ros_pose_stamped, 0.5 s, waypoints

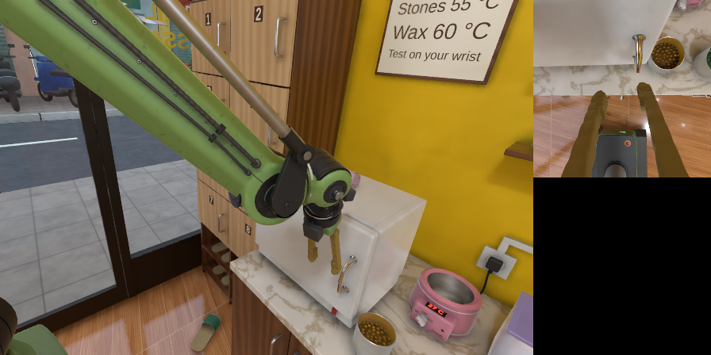R 632 -121 1076, 36 7 -93, 18 -98 -1, 42. Camera 199 -383 1486, 61 68 -40, 76 -65 7
pose: {position: {x: 0.6317, y: -0.1211, z: 1.0765}, orientation: {x: -0.978, y: -0.090, z: -0.186, w: 0.021}}
gripper: {position: 0.0419}

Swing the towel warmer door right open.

pose: {position: {x: 0.6403, y: -0.1502, z: 1.0474}, orientation: {x: -0.972, y: -0.101, z: -0.209, w: 0.021}}
